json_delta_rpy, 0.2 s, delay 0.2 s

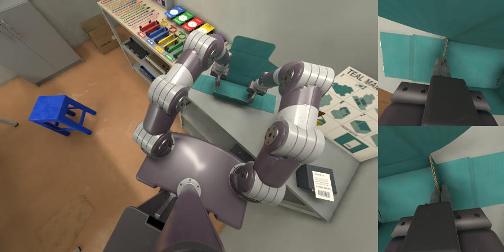R 597 -150 38, 39 1 -92, 2 -100 -1, 6. L 593 77 58, 28 0 -96, 1 -100 0, 2. Base. Camera -11 23 711, 33 14 -93, 39 -92 0

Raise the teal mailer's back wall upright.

{"right": {"position": {"x": 0.1, "y": 0.0, "z": -0.8}, "grip": 0.04}, "left": {"grip": 0.00}}
